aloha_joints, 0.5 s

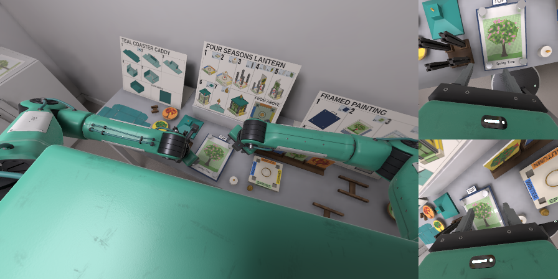R joints 63 26 -95 114 -137 76 122, 476 -8 146, 29 16 -94, -44 -85 -28, 68. L joints 51 51 -94 134 29 -77 -122, 382 171 130, 31 -8 -95, -51 -85 -10, 69. Torso joints 777. Base. Camera 119 18 772, 48 13 -87, 26 -97 0
[0.883, 0.898, -1.647, 2.336, 0.505, -1.352, -2.136, 0.63, 1.095, 0.461, -1.661, 1.989, -2.389, 1.320, 2.128, 0.62, 0.777, 0.000, 0.000, 0.000]

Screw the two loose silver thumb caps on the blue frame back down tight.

[0.838, 0.948, -1.661, 2.432, 0.253, -1.346, -2.063, 0.63, 1.093, 0.557, -1.698, 2.186, -2.616, 1.303, 2.161, 0.62, 0.779, 0.000, 0.000, 0.000]
